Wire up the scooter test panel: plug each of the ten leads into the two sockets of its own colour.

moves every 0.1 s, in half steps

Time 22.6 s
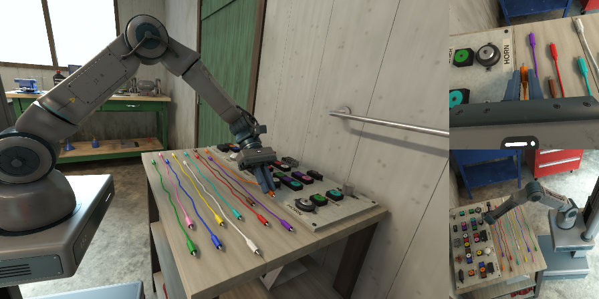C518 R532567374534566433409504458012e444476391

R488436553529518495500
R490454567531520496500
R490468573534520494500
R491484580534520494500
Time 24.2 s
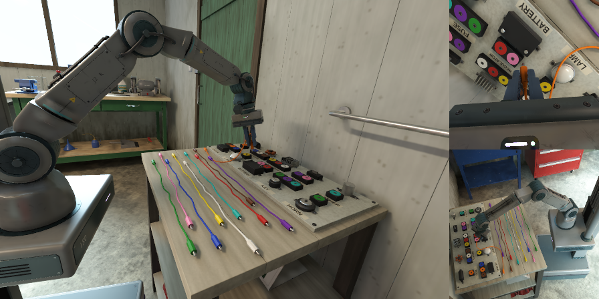C518 R527556439527596497409526533012e440475393

R493498582534520494500
R494498584534520494500
R494498584532520494500
R494500584532520494500
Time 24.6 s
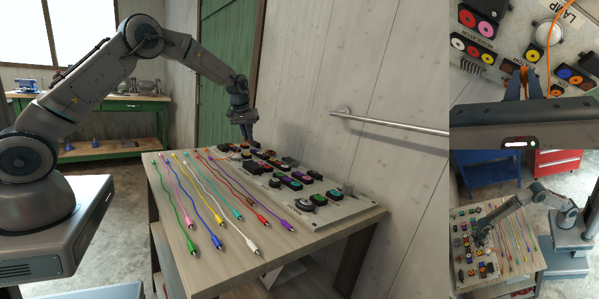C518 R526555457532593515417521551012e439475396

R494500584534520494500
R495500582534520494500
R495500582534520494500
R494500584532520494500
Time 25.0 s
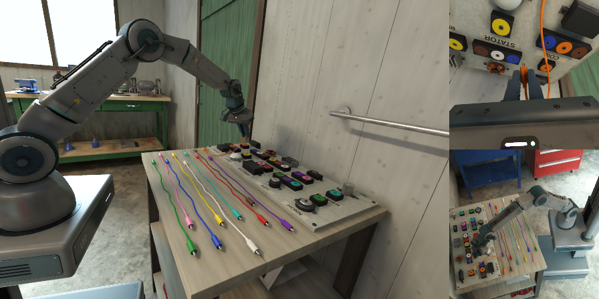C518 R525555472539587530425512565012e438477401

R494504584531518496500
R500520575523512496500
R507536562513508496500
R508540542506504499500
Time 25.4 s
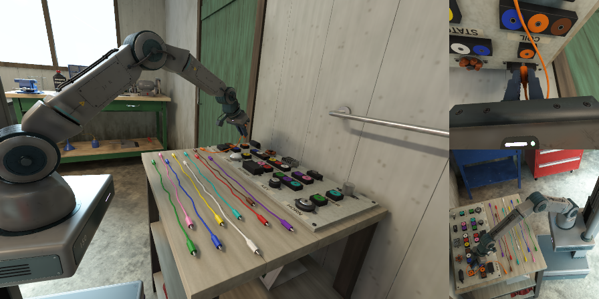C518 R525559490546579541433501574012e438483409

R506534521
R507518505
hold
R500500500
